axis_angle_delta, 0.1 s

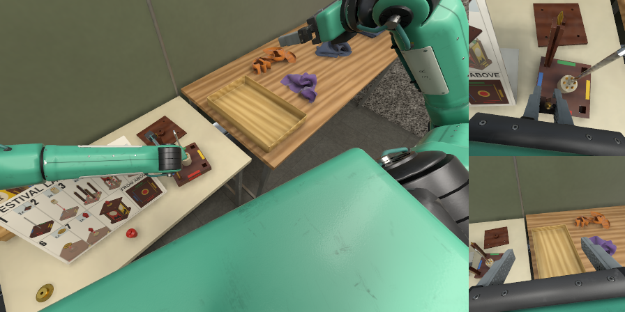R 468 -400 593, 85 0 -53, 14 -97 22, 110. L 570 11 173, 57 5 -82, 9 -100 0, 20. Base. Camera 115 -35 800, 48 -25 -84, -46 -89 0

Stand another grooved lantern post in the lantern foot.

right position: 0.1 0.0 0.0; rotation: -0.91 -0.40 -0.12 0.1
left position: 0.0 0.1 -0.4; rotation: 0.49 0.87 0.00 0.6; gripper: 3.6
base: 0.0 0.0 0.0
